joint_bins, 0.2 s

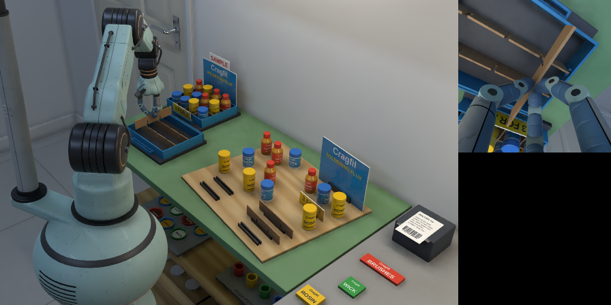R joints -26 53 71 -3 53 -43, 564 270 91, 0 -1 -100, 34 94 -1, 1, tips 0 -9 147, 7 4 146, -6 4 146. Torso joints 323. Base. Camera -823 -794 1064, 73 40 -55, 48 -88 0

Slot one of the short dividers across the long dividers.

128 128 127 128 128 128 0 128 128 128 128 128 128 128 128 128 128 128 128 128
